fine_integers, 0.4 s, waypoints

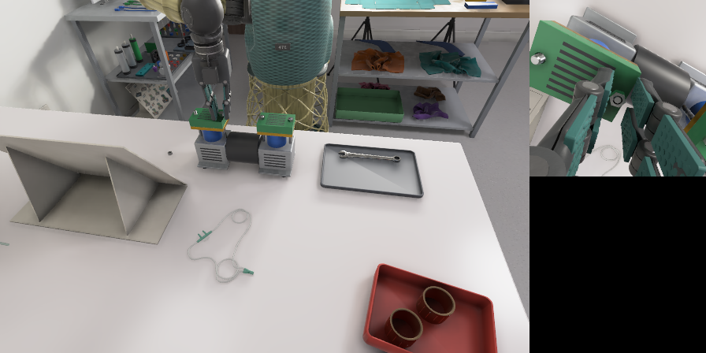R 749 -113 179, 1 1 -100, -12 99 0, 20. Base. Camera 1403 111 603, -69 -13 -71, -13 99 -5
74878,-11337,17877,-1918,31291,78,2020,0,0,0

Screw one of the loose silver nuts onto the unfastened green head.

74854,-11431,17766,-14743,27654,36,2022,-2,1,1
